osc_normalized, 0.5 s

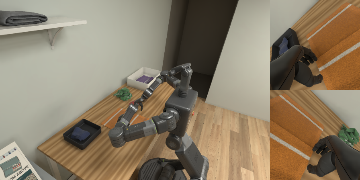R 398 -123 101, -15 0 -99, 99 1 -15, 42, tips 15 18 125, 21 75 126, 4 76 125, -12 76 121, -27 78 109. L 394 132 101, -15 0 -99, -99 -1 15, 43, tips 15 -18 124, 21 -76 125, 4 -77 125, -13 -76 122, -28 -78 109. Base. Camera -153 1007 1052, 41 -76 -50, -87 -50 5

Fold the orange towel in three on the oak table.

[0.283, -0.002, 0.008, -0.006, -0.058, 0.000, 0.14, 0.000, 0.000, 0.000, 0.000, 0.000, 0.000, 0.000, -0.007, 0.000, 0.000, -0.006, 0.002, 0.000, 0.000, 0.000, 0.282, 0.003, 0.006, -0.007, -0.052, -0.001, 0.15, 0.001, 0.012, 0.000, 0.000, 0.012, 0.000, 0.002, 0.012, 0.000, 0.000, 0.000, 0.000, 0.000, 0.000, 0.000, 0.000, 0.000, 0.000]
